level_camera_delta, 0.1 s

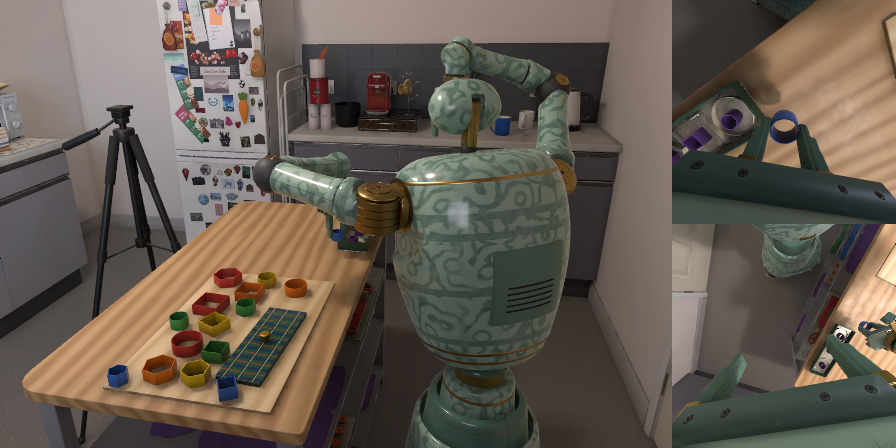R 332 301 1511, 0 100 0, -93 0 -37, 110. L -7 616 1519, 0 100 -1, -85 -1 -53, 36. Base. Camera 695, -1 36 93, 100 2 0

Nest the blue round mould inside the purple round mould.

R500500500500500500500 L534503542501500500494 B500500500
